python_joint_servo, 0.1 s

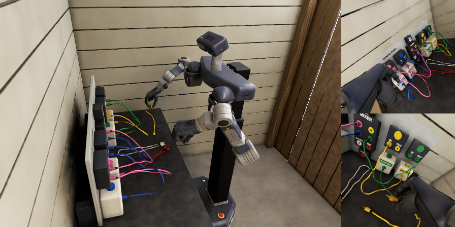R joints 90 91 -90 140 58 -64 70, 369 -242 203, 7 15 -99, 98 -17 4, 8, tips 15 36 124, 23 60 125, 6 59 125, -10 43 56, -22 41 51. L joints 88 81 -34 83 108 -105 -20, 368 438 407, 12 -25 -96, -88 43 -22, 12, tips 15 -28 124, 16 -66 125, 6 -44 75, -10 -40 66, -21 -39 59. Torso joints 599. Base. Camera 623 1217 1014, -23 -83 -51, -97 25 2
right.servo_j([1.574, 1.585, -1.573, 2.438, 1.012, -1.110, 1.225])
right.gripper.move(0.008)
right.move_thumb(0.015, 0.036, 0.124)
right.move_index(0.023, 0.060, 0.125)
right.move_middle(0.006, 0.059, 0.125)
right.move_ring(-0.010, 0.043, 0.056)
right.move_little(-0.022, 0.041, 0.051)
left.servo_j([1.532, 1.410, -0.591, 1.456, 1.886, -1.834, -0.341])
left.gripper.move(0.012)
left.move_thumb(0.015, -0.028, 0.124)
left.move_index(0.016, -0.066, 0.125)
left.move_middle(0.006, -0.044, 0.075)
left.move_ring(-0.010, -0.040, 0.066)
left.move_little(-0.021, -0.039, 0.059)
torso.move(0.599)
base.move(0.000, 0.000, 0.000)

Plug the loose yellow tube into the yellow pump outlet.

right.servo_j([1.468, 1.633, -1.479, 2.419, 1.031, -1.276, 1.425])
right.gripper.move(0.000)
right.move_thumb(0.017, 0.056, 0.116)
right.move_index(0.022, 0.050, 0.122)
right.move_middle(0.005, 0.050, 0.121)
right.move_ring(-0.010, 0.043, 0.055)
right.move_little(-0.021, 0.041, 0.051)
left.servo_j([1.533, 1.409, -0.590, 1.456, 1.886, -1.834, -0.341])
left.move_index(0.015, -0.066, 0.125)
